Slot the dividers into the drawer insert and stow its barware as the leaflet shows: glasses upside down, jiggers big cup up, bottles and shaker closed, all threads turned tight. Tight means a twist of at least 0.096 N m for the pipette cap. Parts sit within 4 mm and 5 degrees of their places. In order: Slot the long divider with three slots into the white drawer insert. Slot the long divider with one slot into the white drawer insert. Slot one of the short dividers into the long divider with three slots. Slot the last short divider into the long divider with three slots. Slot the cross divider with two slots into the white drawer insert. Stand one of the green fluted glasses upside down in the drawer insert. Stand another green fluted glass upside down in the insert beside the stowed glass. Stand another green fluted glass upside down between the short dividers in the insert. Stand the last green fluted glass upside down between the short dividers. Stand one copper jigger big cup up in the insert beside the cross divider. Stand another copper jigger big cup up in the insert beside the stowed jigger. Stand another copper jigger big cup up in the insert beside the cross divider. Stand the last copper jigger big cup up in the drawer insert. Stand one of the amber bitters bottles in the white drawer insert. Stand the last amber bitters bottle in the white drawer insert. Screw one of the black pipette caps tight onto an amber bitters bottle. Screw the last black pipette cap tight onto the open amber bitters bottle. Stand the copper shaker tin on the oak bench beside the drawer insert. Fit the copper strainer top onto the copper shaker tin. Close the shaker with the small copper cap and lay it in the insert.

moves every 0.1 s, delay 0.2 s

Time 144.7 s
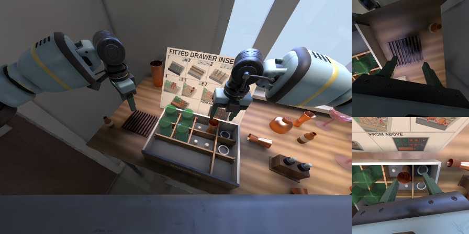C552 R547599321499600501599501488064e614549283 L451594334493600498435497576067e394549287 E500552

R554500506500509500500e526500472
R554500506500509500500e523500473
R554500506500509500500e519500476
R555500506500509499500e517498476
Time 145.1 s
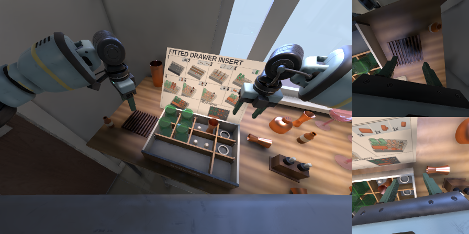C552 R574598324499600501596502473064e629547268 L451595334493600498435497576067e394549287 E500552

R555500506500509499500
R554500506500509500500
R554501506499508500500
R554500506500508499500
